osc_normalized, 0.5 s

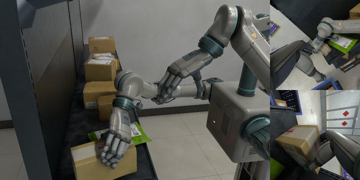R 607 203 85, 63 12 -77, -29 95 -9, 85, tips 16 -7 122, 21 97 121, 4 88 123, -12 88 119, -28 90 104. L 398 201 262, 0 0 -100, -100 0 0, 93, tips 15 10 122, 21 -103 119, 4 -105 123, -13 -106 119, -28 -102 98. Camera 593 724 534, -12 -90 -43, -99 13 0

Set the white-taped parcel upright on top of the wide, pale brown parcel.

[-0.012, -0.320, 0.471, -0.001, 0.003, -0.027, -0.51, -0.008, 0.000, 0.001, 0.000, 0.000, 0.000, 0.001, 0.001, 0.000, 0.000, 0.003, 0.000, 0.000, 0.000, 0.000, 0.000, -0.002, -0.004, 0.000, 0.000, 0.000, -1.00, 0.000, 0.000, 0.000, 0.000, 0.000, 0.000, 0.000, 0.000, 0.000, 0.000, 0.000, 0.000, 0.000, 0.000, 0.000]
